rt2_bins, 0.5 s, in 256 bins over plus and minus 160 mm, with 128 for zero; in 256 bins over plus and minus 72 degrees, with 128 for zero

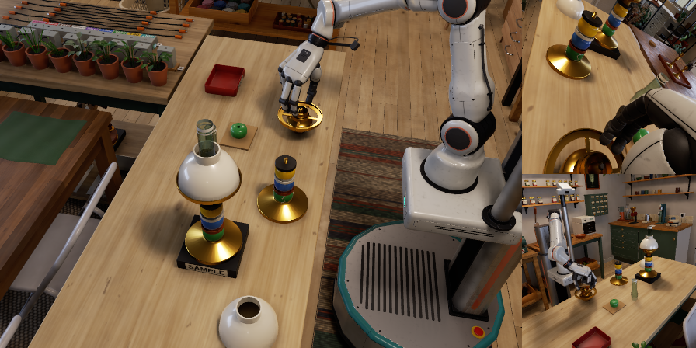R 538 -145 112, 0 0 -100, 56 83 0, 59, tips 22 26 177, 34 107 178, 9 105 178, -14 58 84, -32 58 76. Base. Camera 459 1119 1052, 11 -70 -71, -98 -18 2

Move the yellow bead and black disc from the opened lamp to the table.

0 129 184 184 128 128 125 128 128 125 128 128 132 128 128 133 128 127 128 132 129 128 131 128 128 128
